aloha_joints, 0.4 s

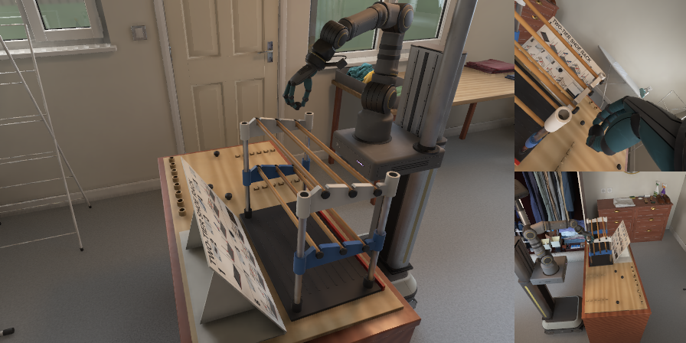R joints -27 -15 -7 115 -19 46 29, 427 103 363, 0 0 -100, 100 0 0, 18, tips 13 26 105, 19 55 105, 3 58 104. Torso joints 588. Base. Camera 835 987 704, -25 -82 -51, -95 30 -2
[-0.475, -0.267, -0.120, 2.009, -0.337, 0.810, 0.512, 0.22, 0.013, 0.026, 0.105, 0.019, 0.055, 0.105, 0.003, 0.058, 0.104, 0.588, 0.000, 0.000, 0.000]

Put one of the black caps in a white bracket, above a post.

[-0.514, -0.203, 0.010, 1.823, -0.366, 0.980, 0.646, 0.04, 0.013, 0.037, 0.101, 0.019, 0.051, 0.103, 0.004, 0.052, 0.102, 0.588, 0.000, 0.000, 0.000]
